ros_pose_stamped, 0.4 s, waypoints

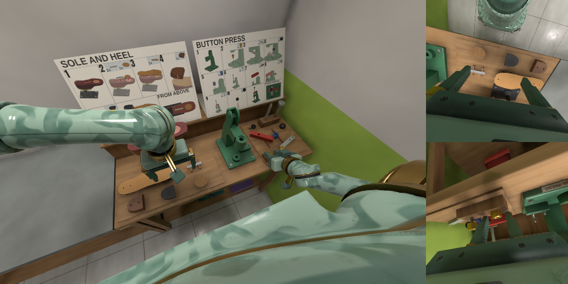R 348 -391 48, 77 -14 -63, 18 98 0, 36. L 348 20 182, 0 0 -100, 0 100 0, 110. Base. Camera 129 -26 599, 55 -21 -81, -35 -94 0
right_pose: {position: {x: 0.3482, y: -0.3909, z: 0.0483}, orientation: {x: 0.079, y: 0.898, z: -0.039, w: 0.430}}
right_gripper: {position: 0.0360}
left_pose: {position: {x: 0.3476, y: 0.0205, z: 0.1819}, orientation: {x: 0.000, y: 1.000, z: -0.002, w: 0.002}}
left_gripper: {position: 0.1100}
base: {forward: 0.0000, left: 0.0000, turn_left: 0.000}

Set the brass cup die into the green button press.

right_pose: {position: {x: 0.3482, y: -0.3903, z: 0.0457}, orientation: {x: 0.079, y: 0.899, z: -0.038, w: 0.430}}
right_gripper: {position: 0.0120}
left_pose: {position: {x: 0.3476, y: 0.0205, z: 0.1815}, orientation: {x: 0.000, y: 1.000, z: -0.002, w: 0.001}}
base: {forward: -0.0001, left: 0.0000, turn_left: 0.000}
